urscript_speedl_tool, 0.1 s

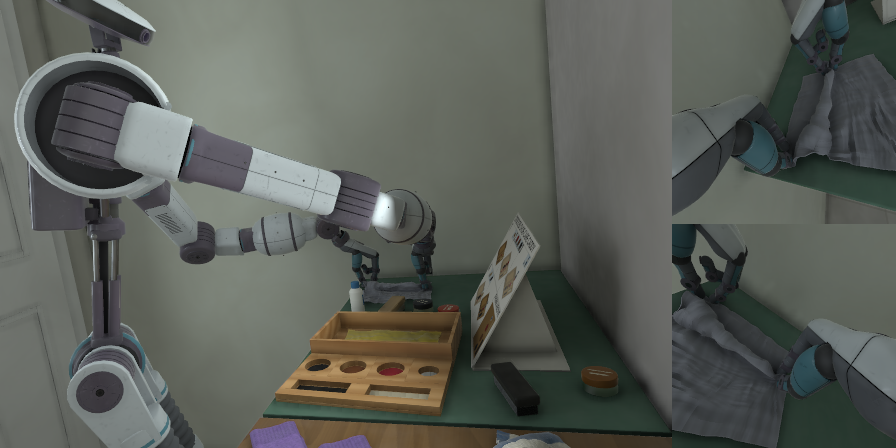R 235 449 1443, 2 100 -1, 28 0 96, 0, tips 20 47 153, 26 65 155, 9 56 79. L 56 454 1570, 0 100 0, -96 0 -29, 0, tips 21 -45 153, 24 -71 155, 9 -54 93. Base. Camera 475, -2 15 99, 99 13 0

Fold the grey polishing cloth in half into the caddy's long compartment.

speedl(in_tool([0.000, 0.000, 0.000, 0.00, 0.00, 0.00]), a=5) # right
rq_move(255) # right
set_thumb([0.000, 0.000, 0.000]) # right
set_index([0.000, 0.000, 0.000]) # right
set_middle([0.000, 0.000, 0.000]) # right
speedl(in_tool([-0.001, 0.001, 0.008, 0.00, 0.00, 0.00]), a=5) # left
rq_move(255) # left
set_thumb([0.000, 0.000, 0.000]) # left
set_index([0.000, 0.000, 0.000]) # left
set_middle([0.000, 0.000, 0.000]) # left
set_base([0.000, 0.000, 0.00])
